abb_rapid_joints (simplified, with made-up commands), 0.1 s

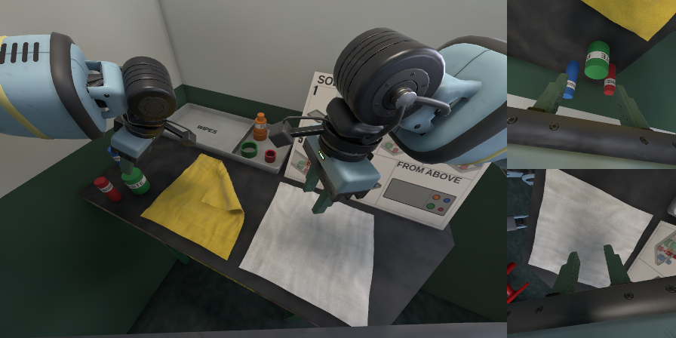R joints 118 35 -68 124 -81 105 -9, 396 -117 147, -1 6 -100, 99 15 0, 36. L joints 139 35 -107 104 82 -107 142, 530 265 121, 12 54 -84, -97 23 0, 66. Torso joints 334. Base. Camera 216 -2 432, 66 -2 -75, -3 -100 0
T_ROB_R: MoveAbsJ [117.8,35.0,-68.3,123.6,-81.3,104.5,-9.3], v10, fine, tool0;
T_ROB_R: g_MoveTo 35.9;
T_ROB_L: MoveAbsJ [139.2,34.9,-107.3,104.2,82.0,-106.5,141.8], v10, fine, tool0;
T_ROB_L: g_MoveTo 65.8;
Set_torso [334.1];
Set_base [0.0,0.0,0.0];

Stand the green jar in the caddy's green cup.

T_ROB_L: MoveAbsJ [139.2,34.7,-109.1,103.7,83.2,-105.8,144.9], v80, fine, tool0;
